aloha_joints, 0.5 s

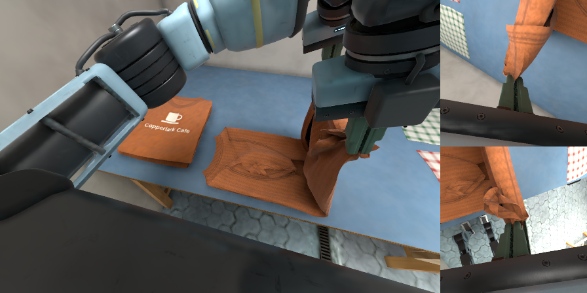R joints 157 24 -95 114 -56 111 87, 366 -139 1088, 0 -42 -91, 0 -91 42, 2. L joints 126 -7 -65 61 70 -82 -109, 620 -142 1086, 41 -38 -83, 0 91 -42, 3. Torso joints 361. Base. Head 14 54. Camera 200 18 1252, 56 14 -81, 25 -97 0
[2.202, -0.115, -1.143, 1.060, 1.214, -1.431, -1.905, 0.03, 2.733, 0.415, -1.651, 1.983, -0.985, 1.941, 1.525, 0.02, 0.361, 0.000, 0.000, 0.000, 0.250, 0.951]

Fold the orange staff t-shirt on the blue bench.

[2.113, 0.037, -1.139, 1.265, 1.197, -1.428, -1.869, 0.04, 2.687, 0.280, -1.669, 1.935, -1.007, 1.886, 1.595, 0.00, 0.361, 0.000, 0.000, 0.000, 0.249, 0.948]
